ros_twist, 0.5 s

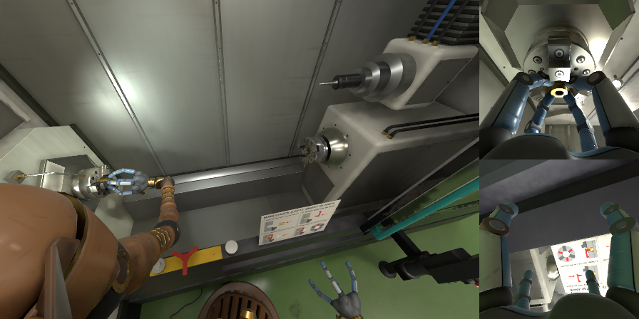R 378 -411 286, 87 35 -34, 9 58 81, 195, tips 0 -110 179, 110 0 179, 0 109 179, -109 0 179. L 450 832 618, -42 84 35, -75 -10 -66, 32, tips 0 27 178, 27 1 178, 1 -25 178, -24 1 178. Base. Head 14 46. Camera 112 22 1334, 67 17 -72, 24 -97 0

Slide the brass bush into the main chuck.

right_twist: {linear: {x: 0.000, y: -0.001, z: 0.000}, angular: {x: 0.00, y: 0.00, z: 0.00}}
right_gripper: {position: 0.195}
right_thumb: {thumb_x: 0.000, thumb_y: 0.000, thumb_z: 0.000}
right_index: {index_x: 0.000, index_y: 0.000, index_z: 0.000}
right_middle: {middle_x: 0.000, middle_y: 0.000, middle_z: 0.000}
right_ring: {ring_x: 0.000, ring_y: 0.000, ring_z: 0.000}
left_twist: {linear: {x: -0.009, y: 0.020, z: -0.006}, angular: {x: 0.12, y: 0.05, z: -0.01}}
left_gripper: {position: 0.018}
left_thumb: {thumb_x: 0.000, thumb_y: 0.000, thumb_z: 0.000}
left_index: {index_x: 0.000, index_y: 0.000, index_z: 0.000}
left_middle: {middle_x: 0.000, middle_y: 0.000, middle_z: 0.000}
left_ring: {ring_x: 0.000, ring_y: 0.000, ring_z: 0.000}
cmd_vel: {linear: {x: 0.000, y: 0.000}, angular: {z: 0.000}}
head: {pan: 0.00, tilt: 0.00}
